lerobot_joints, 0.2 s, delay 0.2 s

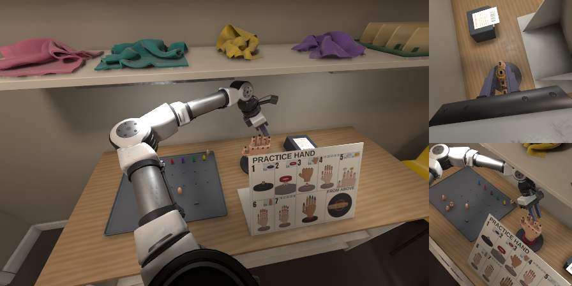R joints -28 100 85 94 64 63 27, 736 -308 222, -2 -56 -83, -100 3 1, 21. Torso joints 631. Base. Camera 253 -13 629, 73 -12 -67, -16 -99 0
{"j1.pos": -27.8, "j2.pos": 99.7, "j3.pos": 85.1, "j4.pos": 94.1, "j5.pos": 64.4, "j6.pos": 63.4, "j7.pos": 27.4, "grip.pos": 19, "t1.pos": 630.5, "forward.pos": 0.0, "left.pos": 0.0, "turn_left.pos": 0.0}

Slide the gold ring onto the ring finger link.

{"j1.pos": -27.7, "j2.pos": 99.0, "j3.pos": 85.5, "j4.pos": 94.1, "j5.pos": 64.7, "j6.pos": 63.2, "j7.pos": 28.1, "grip.pos": 0, "t1.pos": 630.5, "forward.pos": -0.1, "left.pos": 0.0, "turn_left.pos": 0.0}
